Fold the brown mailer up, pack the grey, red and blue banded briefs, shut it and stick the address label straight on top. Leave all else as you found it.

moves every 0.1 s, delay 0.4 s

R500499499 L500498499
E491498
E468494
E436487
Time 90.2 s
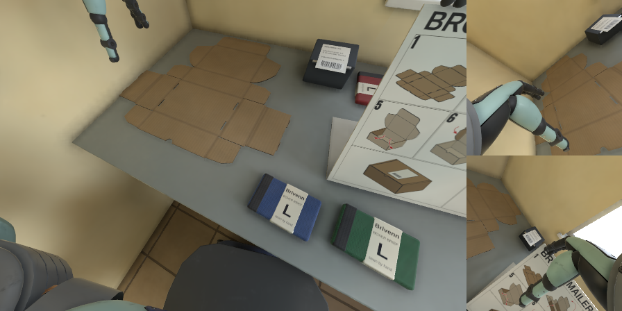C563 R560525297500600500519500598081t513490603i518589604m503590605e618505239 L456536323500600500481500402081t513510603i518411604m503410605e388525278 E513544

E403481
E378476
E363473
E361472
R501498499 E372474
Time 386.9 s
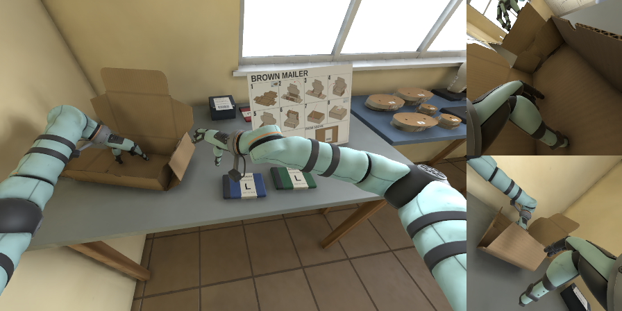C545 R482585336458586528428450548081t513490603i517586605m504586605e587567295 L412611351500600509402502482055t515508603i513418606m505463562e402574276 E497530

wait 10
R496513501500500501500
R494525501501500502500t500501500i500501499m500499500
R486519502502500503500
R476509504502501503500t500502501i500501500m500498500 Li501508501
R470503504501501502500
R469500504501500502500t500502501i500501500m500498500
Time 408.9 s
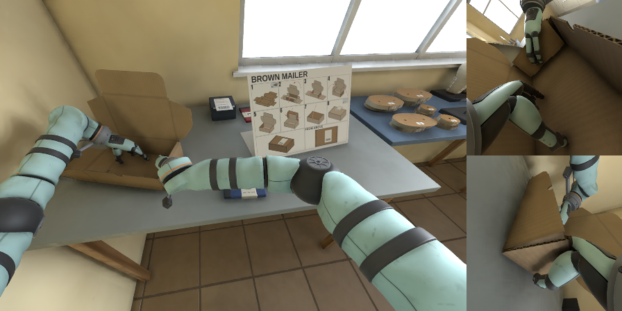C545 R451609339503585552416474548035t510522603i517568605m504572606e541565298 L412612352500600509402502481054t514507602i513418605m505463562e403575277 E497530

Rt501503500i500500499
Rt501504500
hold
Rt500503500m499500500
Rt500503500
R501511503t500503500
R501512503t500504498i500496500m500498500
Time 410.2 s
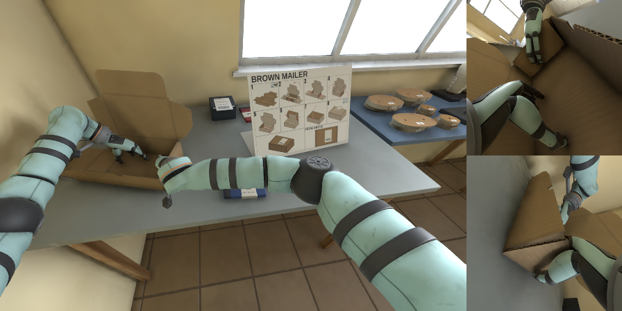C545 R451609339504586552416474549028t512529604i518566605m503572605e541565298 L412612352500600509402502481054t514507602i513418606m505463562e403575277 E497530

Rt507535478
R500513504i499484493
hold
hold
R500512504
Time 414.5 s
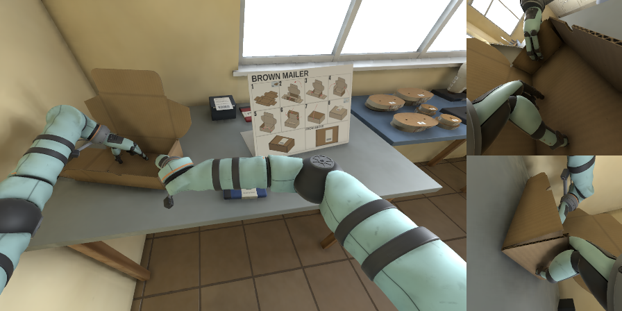C545 R452607339502583555416472547008t510534603i518551603m505559604e543565297 L412611351501600509402503482054t515507603i513418606m505463562e403574276 E497530

L498516498
Li503507501
hold
R498496501
R498499501
R498502501 Li502508502
R497503501 L498516497
R497504501
R497506501
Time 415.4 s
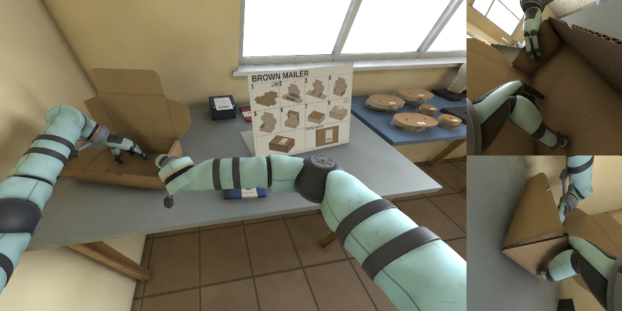C545 R452607339502583555416471546008t510535603i518551603m505559604e543565297 L412611351502600509402503482054t515507602i513418605m505463562e403574276 E497530

R497508502 L498516497t503498501i503507502
L498517498
R497506502 Li504506501
R497506502 Lt503497501
Lt503497500i505504500
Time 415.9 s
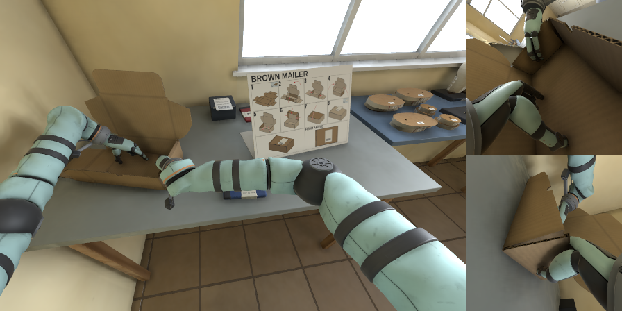C545 R452609339501583555416471546007t509535603i517551603m504559604e543567297 L412612351500600509402502482055t514508602i512419606m505463562e402575276 E497530

Lt503497500i505504501
Lt504497500i505504501
hold
L497517498
Li505505502
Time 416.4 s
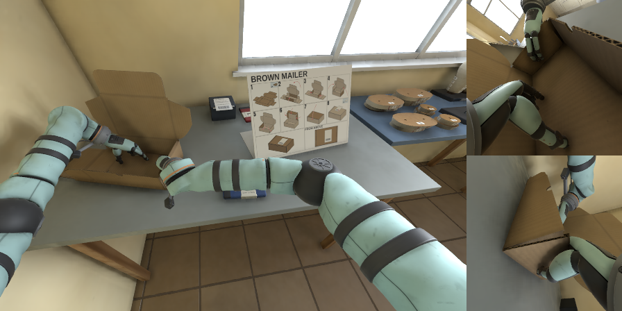C545 R451609340501584554417471547007t509536603i517551603m504559604e542567298 L412612352500600509402502481055t514508603i512419605m505463562e402575277 E497530

Li505506502
hold
Li505506501
Rt509532481i500486494m499494498
R497508502t508526487i500491497m499496499 Li505505501
R497510502t507522490i499494498m499498500
R497511502t506520492i499496499m500499500
Rt506518493i499496499
Rt506517493i500497499m500499499 Lt503498500i504506501
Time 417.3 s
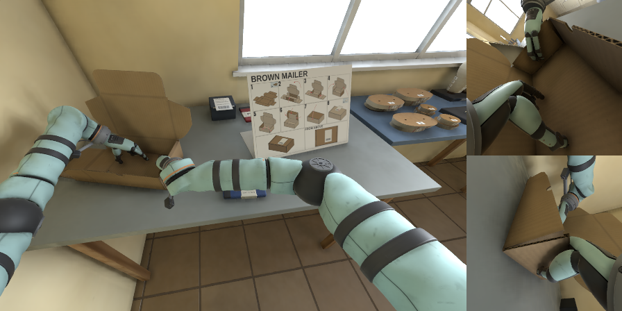C545 R451609340501584554417471547008t509535603i518551603m504559604e543567298 L412612352500600509402502481055t514508603i513419606m505463562e402575277 E497530

R497512503t506515494i500497499
Ri500497499m500499500
Rt506514494i500498499m500499500 Lt504497501
Rt506514495 Li504507502
Rm500499500 Li504508502
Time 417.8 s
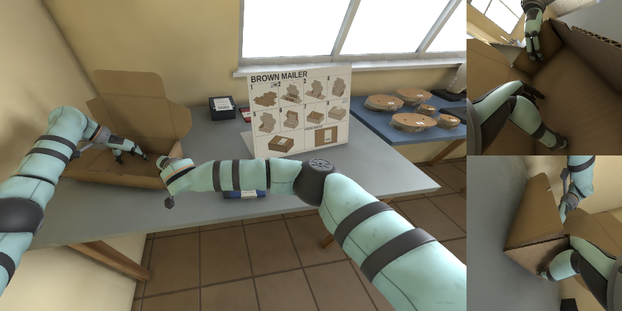C545 R451609340501584554417471547010t508534604i517553604m504561604e542567298 L412612352500600509402502481055t513508602i513419605m505463562e402575277 E497530

Li504507502
Rt506513495i500498500
Rt505511496
Rt502505499i500499500m500499500
Rt500499500i500500499m500501500 Li504506501
Ri500501500
Rt501499500i500502500m500502500 Li504505501
Rt501499500i500502500m500503500
Rt501497500i500503500m500504500 Li503505501
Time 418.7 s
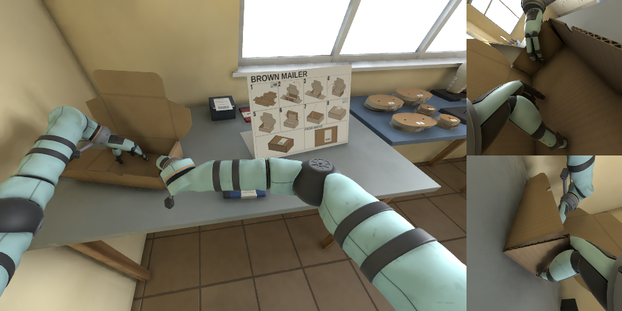C545 R451609340500584554417470547012t508533604i518555604m504562604e542567298 L412612352501600510402502481055t513508603i513419606m505463562e402575277 E497530

Ri500503500
Rm500501500
Rm500499500
hold
hold
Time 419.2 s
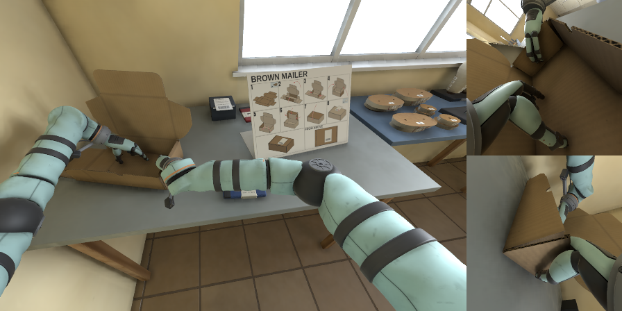C545 R451609340500584554417470546020t508529604i518559604m504566605e543567298 L412612352500600509402502481055t513508603i513419606m505463562e403575277 E497530

Ri499499500
R501512502
R503512502m500499500
R503511502
R505511502i500498500m500498500
R506511502
R506511502 Li502507501
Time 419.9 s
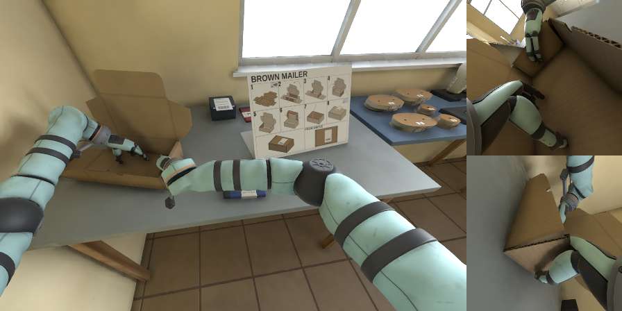C545 R451609340500584554417470546022t508529604i517560604m504566605e543567298 L412612352500600509402502481054t514508603i514419606m505463562e403575277 E497530

R504511502m500497499
R502511503i500497499
R500511503
R499511503 Li501508502
R498511503
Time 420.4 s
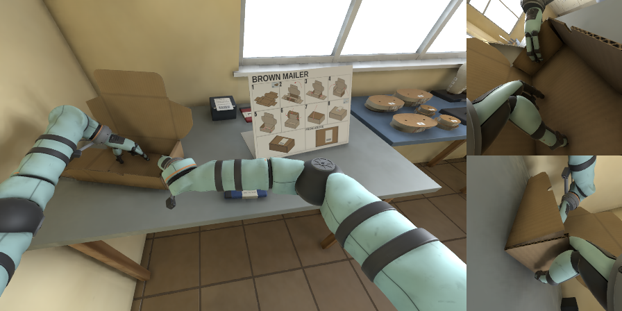C545 R453609339502585553417472548022t508529604i517560604m504567605e544567298 L412612352500600509402501481054t514507603i514417605m505463562e403575277 E497530

R496511503 Li502508502
R495511503
R494511503i500501500m500501500 Li502507501
R494511503t502495500i500502501m500501501
R495511503t503494500i500500501m500499501 Li502506501
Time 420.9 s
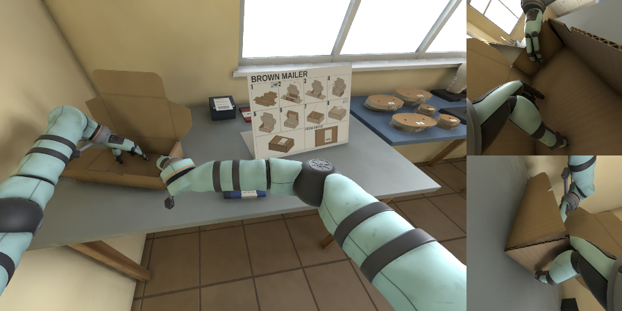C545 R451609340501584554417471547020t508528604i517558604m504564604e542567298 L412612352500600509402502482054t513508603i513419606m505463562e403575277 E497530

R497512503i500498501m500497501
R500512503i500497500m500496500
R502512502t502499500m500496500
R503512502t501500500m500496500
R502512503t500498500
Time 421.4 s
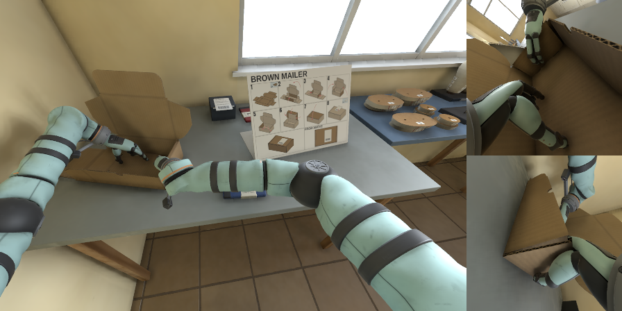C545 R449609340500584554417470546026t509523604i517559605m504564605e541568297 L412612352500600509402502482055t513508603i513419606m505463562e402575277 E497530

Rt500498500i500501501
Rt500499500
hold
Rm499498499
Rm499497499
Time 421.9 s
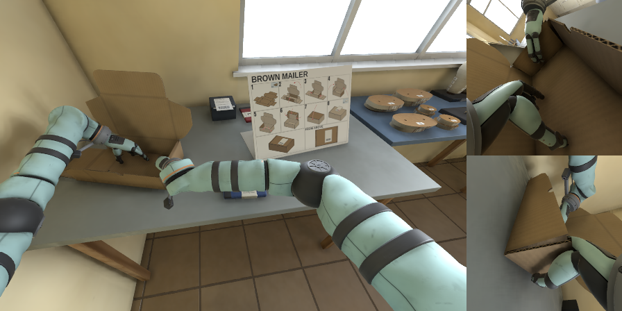C545 R451609340501584554417471547025t511521604i517557605m504560605e542568298 L412612352500600509402502482054t513507603i513418606m505463562e403575277 E497530

hold
Rm500497499
hold
hold
Rm500496499
hold
hold
R502512503
Rm501496499
Rm501495499
hold
Rm500495499
hold
hold
hold
Rm499495498
Rm499494498
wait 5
R502507503504500499500
R502503503503501498500
R502499503503501497500m501493498
R502496503503501497500
R502496502 L498516498
R500498501
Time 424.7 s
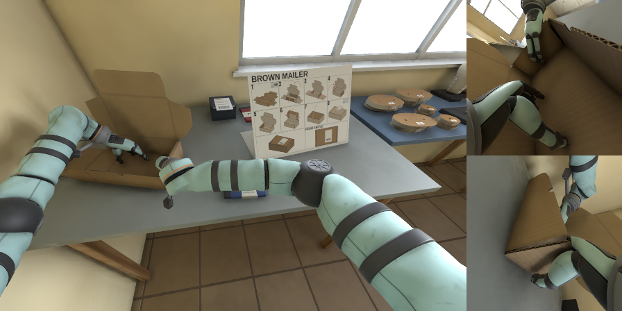C545 R451609339503585553416473547026t511520604i517558605m503559605e542567297 L412612352500600509402502482054t514507603i514418606m505463562e403574277 E497530

Rm499495498 Li501507501
L498516497
Rm499496498 Li500507501
Rt502500500i500499500m499496499 Li500508501
R500500501t502502500i500498500m500499500
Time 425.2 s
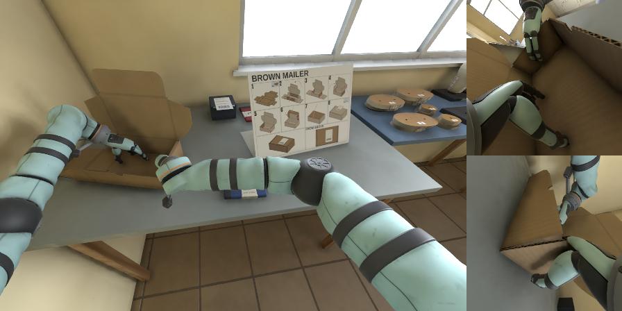C545 R452607339505583555416474548024t511520604i517558605m504557605e542566297 L412611351500600509402502482054t515507603i514418606m505463562e403574276 E497530

R500499501t502508499i500495499m500498500
R500498501500500501500t502518495i500489496m500494498
R500498501t503527489i500483493m500490496
R499498500t502523490i500485494m500489496
R499497500499500501500t504527484i499483492m501486494
R499496500
R499496500t505529483i498481491m500484494
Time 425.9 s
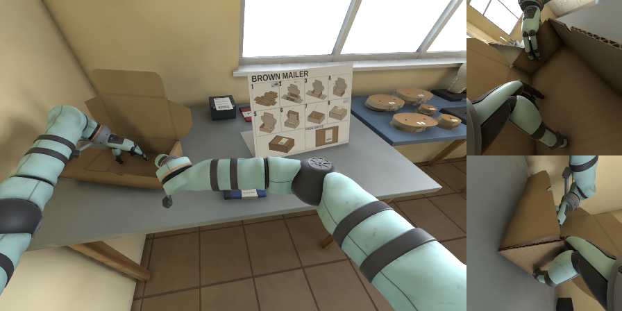C545 R452607339505583556416473547010t513531602i517550603m503557605e542566297 L412612351500600509402502482054t514507603i513418605m505463562e403575276 E497530

R499495499t506529483m499483494
R499495499500500501500t506530482i498480490m500483493 Li500508501
R499495500t507531481
R500495500
hold
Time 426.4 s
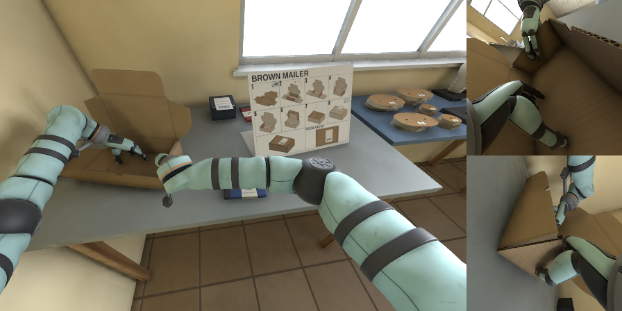C545 R452606339504583555416473547006t512532602i518547603m503555606e543566297 L412611351501600509402502482054t514507603i514418605m505463562e403575275 E497530

R499496499 Li500508502
hold
L498516498
Li499508501
hold
hold
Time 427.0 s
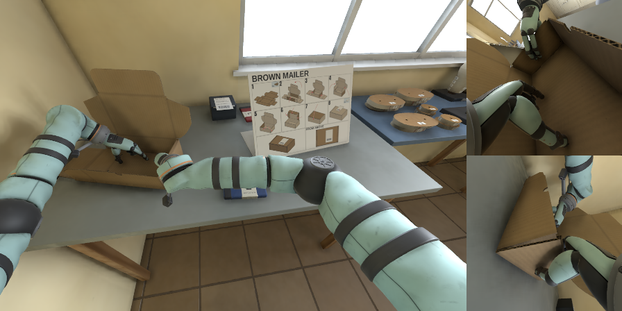C545 R452605339503584555416472547006t512532602i518547604m505554606e543566297 L412611351501600509402503482054t514507603i513418606m505463562e403574275 E497530

Rt507528484i499482491m499485493
R499500500t507522489i499487494m498487494
R499503500t506518492i499489495m498489495
R500504500t506515494i500492497m499490496
R500505500t506513495i500493498m500491497
R500507500t506512496i500494498m501492497
R500510500t506511496i499495498
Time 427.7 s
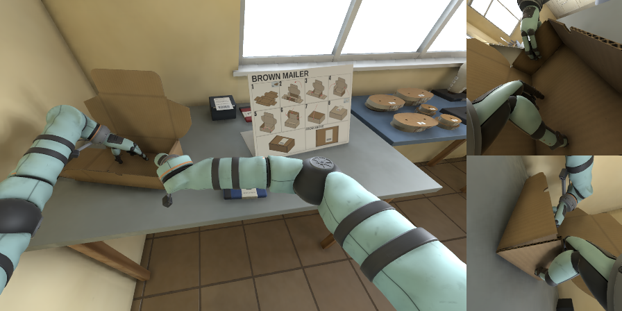C545 R452606339503583555416472547007t512532603i518547604m504554606e543566297 L412611351501600509402502482054t514507603i513418606m505463562e403574276 E497530

R499511501t507510497 L498516499i501507501
R499511501t507508497 L498517499
R499510501t508508497i500495498
R499511501 L497517499
R499511501499500500500
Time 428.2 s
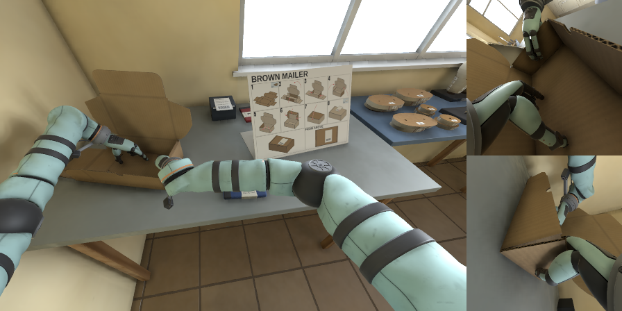C545 R452608339503583556416471547007t511532602i517548604m504555606e543568297 L412612351500600509402502482054t513507603i512419606m505463562e403575276 E497530

R499512502t503507498m500493498 Li502507501
R499512502
hold
R500511502t504507498
R500511502
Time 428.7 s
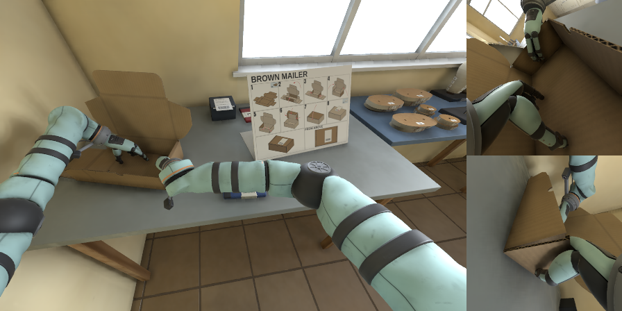C545 R451609340502584555417471547007t511532602i517548604m504555606e542569297 L412612352500600509402502482054t513507603i512419605m505463562e403575277 E497530

Li503508502
hold
Li503507501
Li503507501
hold
Li503507502
hold
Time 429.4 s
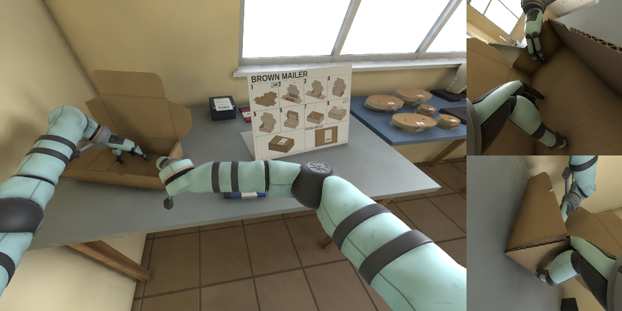C545 R451609339502584554417472548007t510532602i517548604m504555606e542569297 L412612352500600509402502482054t513507603i512419606m505463562e403575277 E497530

hold
hold
hold
Li503506501
hold
hold
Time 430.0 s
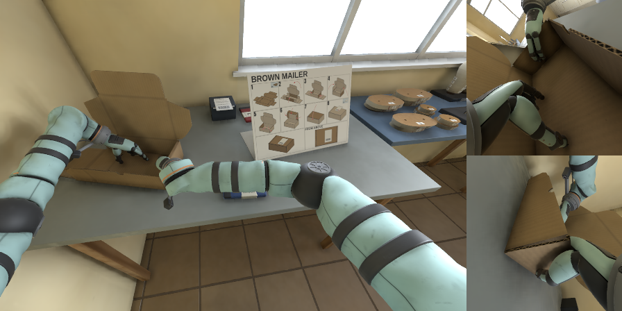C545 R451609339502584554417472548007t510532602i517548604m504555606e542569297 L412612352500600509402502481054t513507603i513419606m505463562e403575277 E497530

Li503505501
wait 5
Li504506501
hold
hold
hold
hold
Li503507501
Li503507502
Li503508502
hold
Li503507501
hold
hold
Rt503506498i500497499m500495498
Rt501502499i500499499m500498499
Rt500499500i500501500m500501500
Rt500499500i500501500m500501500
Rt501498500i500502500m500502500
Rt501498500i500502500m500502500
Rt501494501i500505501m500504500
Rt502493501i500507501
Rt502493502i500506501m500501500
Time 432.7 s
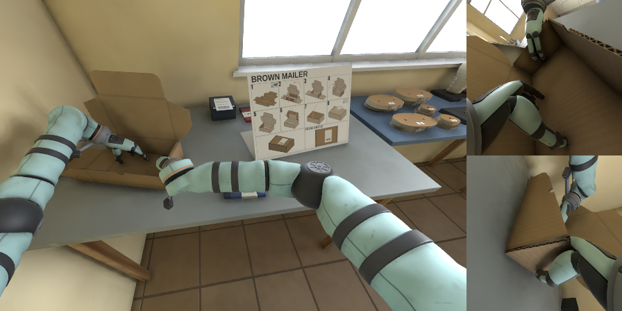C545 R451609339502585553417472548010t509530602i518549604m504557606e542569297 L412612352500600509402502481054t514507603i513419605m505463562e403575277 E497530

Rt502495501i500504500m500499499
hold
R500511502i500502500
R500512502
R502513502t501499500
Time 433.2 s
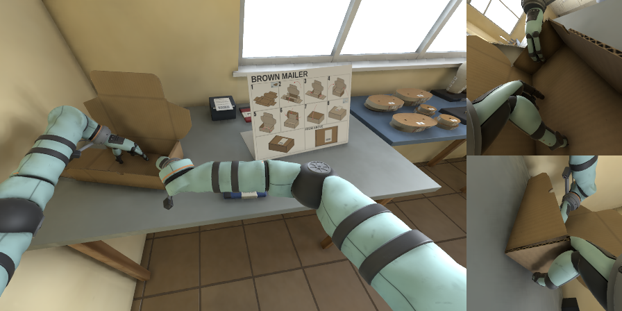C545 R451609339502585553417472548024t512522604i518557605m504560606e542569297 L412612352500600509402502481054t514507603i513419605m505463562e403575277 E497530

R504513502
R505513502
R506513503
R507513503
R508513503m499499500
R506513503 Li502508502
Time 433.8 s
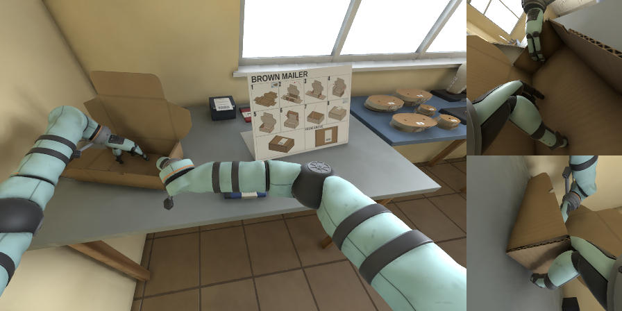C545 R452610339502585553417473548026t513520604i518559605m504559605e543569297 L412612352500600509402502481054t514507603i513419605m505463562e403575277 E497530

R503513504
R501513504m500497500
R500513504 Lt504499500
R498513504m500497500
R497513504 Li502507501
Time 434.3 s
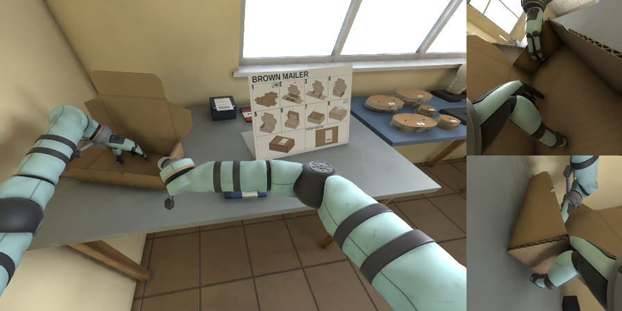C545 R453610339504585552417474549027t513520604i518559605m503561606e544569298 L412612352500600509402502481053t514506603i514418605m505463562e403575277 E497530

R496513504 Li502506501
R496513504m500500499
R496513504m500501500 Li502505501
R496513503
R498513503m500501500
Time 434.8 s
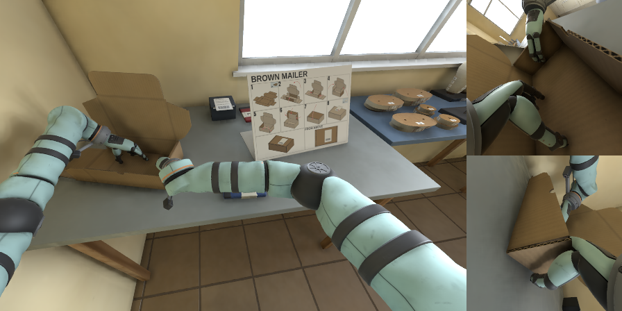C545 R451610339502585553417472548026t513520604i518559605m503557606e542569297 L412612352501600509402502482054t513508603i513419606m505463562e403575277 E497530

R501513503 Li503504501
R503514502
R504514502
R504514503
hold
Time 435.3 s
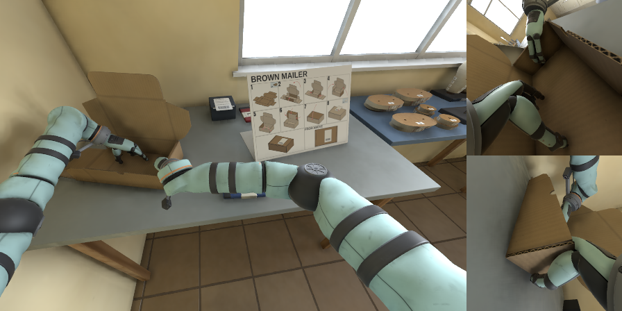C545 R450610339501585553417472548026t513520604i518559605m503558605e541569297 L412612352501600509402502482054t513508602i513419606m505463562e402575277 E497530

hold
hold
hold
Li502504501
hold
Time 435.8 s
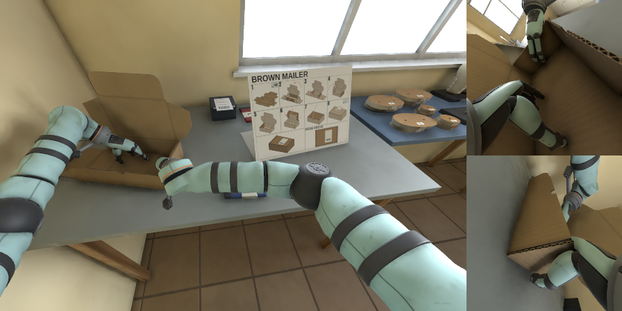C545 R451610339503585552417473549026t513520604i518559605m503558605e542569297 L412612352500600509402502482054t513507603i513418606m505463562e403575277 E497530

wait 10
Li502503501
hold
hold
hold
hold
Li502502500
hold
hold
hold
hold
Li502503501
Li502504501
hold
Li502505501
hold
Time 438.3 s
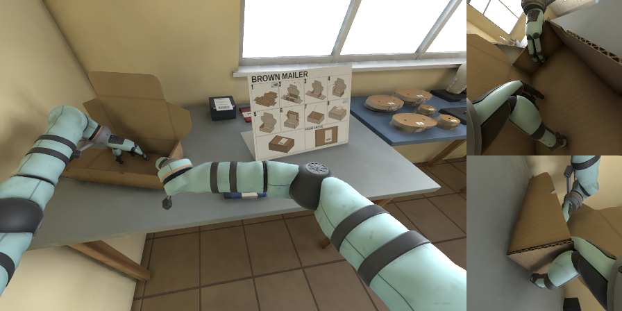C545 R451610339503585552417473549026t513520604i518559605m503558605e542569297 L412612352500600509402502482054t513507603i513418605m505463562e403575277 E497530

Li502506501
hold
Li502507502
hold
Rm500499500
R502512504t500501500m501500500 L497515499i502507501
R503508505505499500500t501511498i500494499m500496499 L497511500499501497500
R503505506t500502500i500498500m500497500 L496508500
R503503506505498500500t500502501i500497501m500496501 L496505499499501497500
R503501506t499496501i500498501m500496501 L496502499
R503501504503499500500i500496500m500495500 L496499499499501498500
R502501502i500494500m500500499 L497496499i499494499
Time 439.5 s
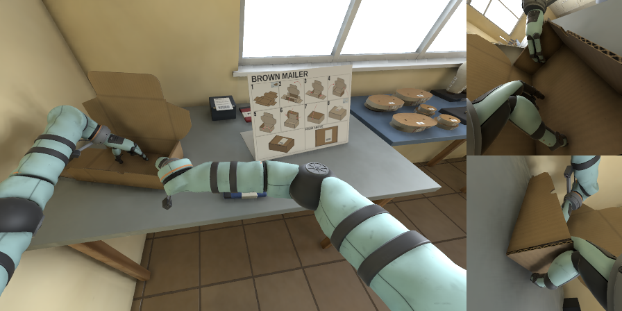C545 R451610339503585553417473548022t513522604i518558605m504557605e542569297 L412611351501600509402502482053t514506603i514419606m505463562e403574277 E497530

Rt500499500i500495500 L499493498500501498500i498488498
Ri500495500 L500491498t497504501i498488498
Ri500494500 L500491498500501499500i499493498
Ri500494500 L500494498t496503500
Ri500494499 Lt498502499i500498499
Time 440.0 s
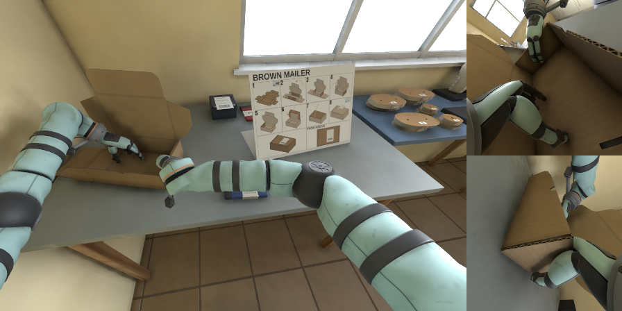C545 R452608339503583556416472546018t513522604i518552605m503553606e544568295 L411610350503600507401504483049t518505603i515424607m505463562e404571276 E497530

Rt501516496i499491496m500496499 Lt498502499
Rt503530488i498482490m500491496
Rt505538479i498477484m500487494
Rt506534481i498477485
Rt507535480i497476485m501488495 L502500497
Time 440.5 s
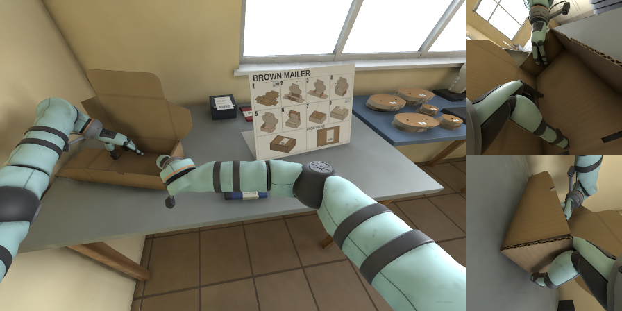C545 R452608340503582557416471546016t513521604i518545606m503554605e544568295 L410607350505600507401506485058t514509604i513414605m505463562e405569277 E497530

L503501497
hold
hold
hold
B501498500
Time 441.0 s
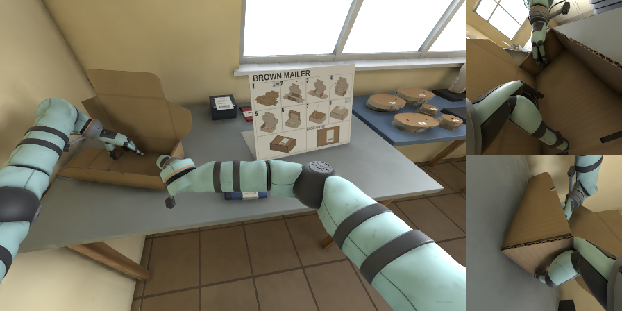C545 R452609339503583556416472546006t511528603i518542604m503551604e544568295 L410607350505600507401506485060t513511603i513415605m505463562e405569277 E497530

B505491499
B512479499
B519466499
B524457499
Rt509535480 B527453499
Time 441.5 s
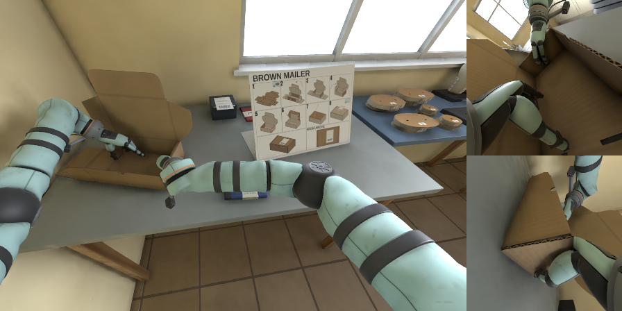C545 R453609340503583556416472546005t511528603i518542604m504550604e545568296 L410608351505600507401506485060t513511603i513415605m505463562e405569277 E497530

B528453498
R499501498 L498500496 B526456498
B521463499
B515474499
B507487499
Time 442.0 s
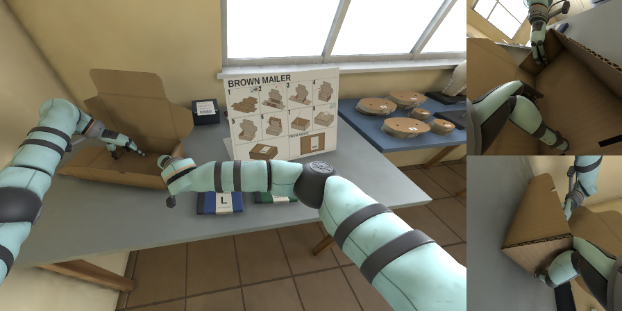C545 R452609340502583556416471546005t511528603i518542604m504550604e541568294 L410608351504600507401505485060t513511603i513414605m505463562e402569275 E497530

hold
hold
hold
hold
hold
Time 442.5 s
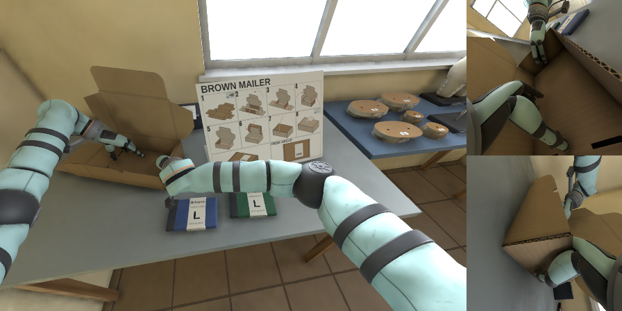C545 R452609339503583556416471546005t512528603i518542605m504550604e543568295 L409608350504600507401505485060t513511603i513414605m505463562e403570276 E497530

hold
hold
R501498499500500500500 L501498498
E506500
E527498
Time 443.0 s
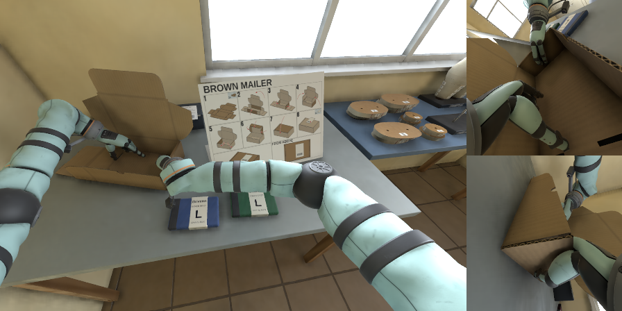C545 R452609339503583556416472546005t511528603i518542605m504550604e544568295 L410608350504600507401506485060t513511603i513414605m505463562e405570277 E497530

Rt510535479 E558496
E586494
E600493
E594493
R500499499 E567495
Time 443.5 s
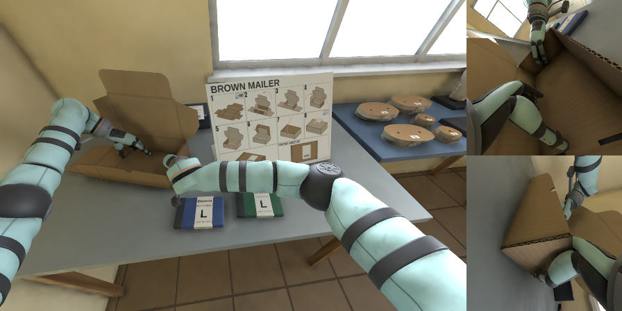C545 R464609343508583555420472554005t511528603i518542605m504550604e551568291 L423608358505600507400506495060t513511603i513413605m505463562e410570286 E503529

hold
hold
hold
hold
hold
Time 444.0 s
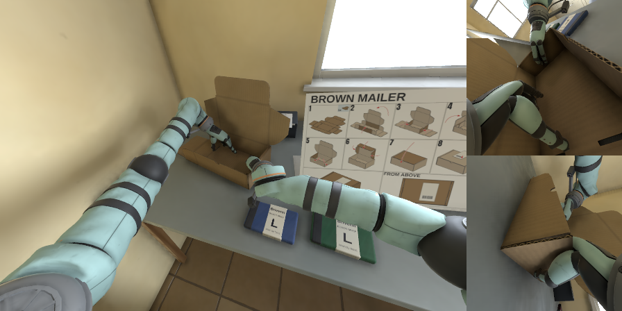C542 R514611349530583547448472581005t512528603i518542605m504550604e573570266 L482610379507600504406506534060t513511603i513413605m505463562e442571318 E527528

hold
hold
hold
hold
hold
Rt511535479m500488494
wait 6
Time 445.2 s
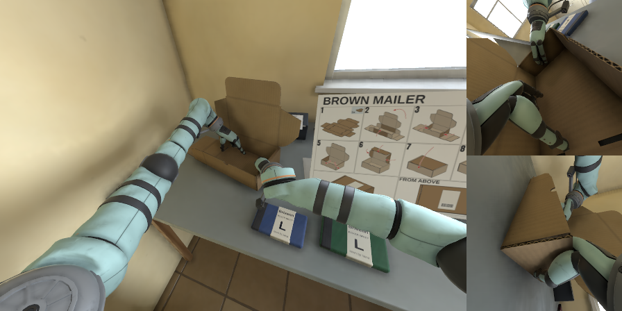C541 R517611349531583547450472582005t512528603i518542605m504550604e574570264 L486610380507600504407506537060t512511603i513413604m505463562e445572319 E529528

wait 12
L500494496t500497501i499501500
L498474492500498501500t500499501i500499500
L495455488500494502500t500497501i500501500
Rt512536479 L490456485498487501500
L487465484495481499500i500502500
L485472485494479498500t500497501i500501500
